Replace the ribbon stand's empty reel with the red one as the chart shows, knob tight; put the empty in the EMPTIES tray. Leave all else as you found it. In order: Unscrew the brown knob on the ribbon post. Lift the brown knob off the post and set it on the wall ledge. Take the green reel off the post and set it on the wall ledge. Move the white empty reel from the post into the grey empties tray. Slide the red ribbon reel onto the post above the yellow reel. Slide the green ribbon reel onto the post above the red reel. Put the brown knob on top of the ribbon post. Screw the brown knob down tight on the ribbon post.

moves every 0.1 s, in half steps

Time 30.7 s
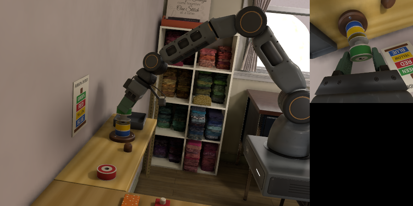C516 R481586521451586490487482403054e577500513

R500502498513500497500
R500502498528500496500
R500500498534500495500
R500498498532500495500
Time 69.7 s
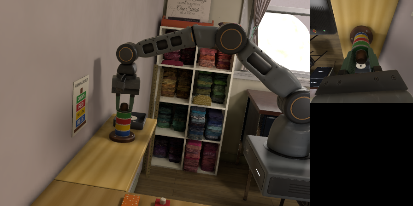C516 R481585521500600500402500480035e563514511

R500500500500382500500
R500500500500382500500
R500498500500384500500
R500500500500384498500
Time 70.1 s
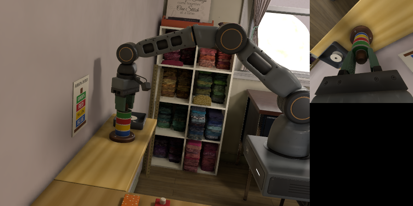C516 R481585521500600500445500416035e563514511

R500500500502384498500
R500500500500382500500
R500500500500382500500
R500500502500384500500
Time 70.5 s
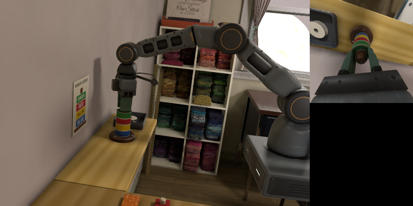C516 R481585521500600500541500409035e563514511

R500500500500382498500
R500500500502382498500
R500500500500384500500
R500500500500382500500
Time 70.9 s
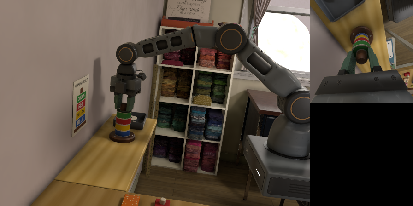C516 R481585521500600500597500475035e563514511

R500500500500384500500
R500500500500384500500
R500498500500388500500
R500498500500398500488
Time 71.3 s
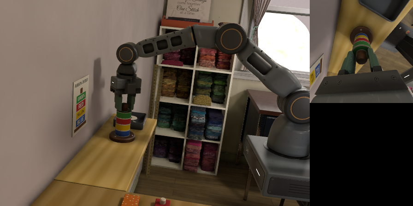C516 R481585521500600500581500558035e563514511

R500500500502436500500
R500500500502480500500
R500500500500540500500
R500500500498590500500
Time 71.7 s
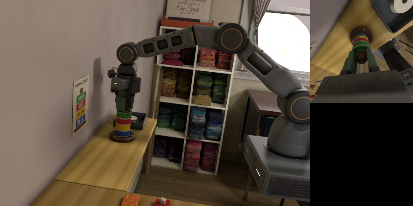C516 R481585521500600500566500576028e563514511

R500500500500612500500
R500500500500616502500
R500500500500618502500
R500500500500618502500
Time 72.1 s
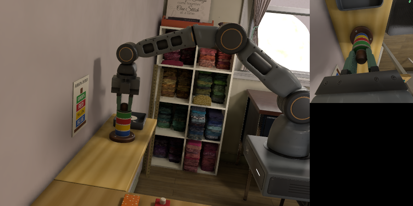C516 R482585521500600500600500490027e563514511

R500500500500618502500
R500500500500618502500
R500500500500618502500
R500500500500616502500
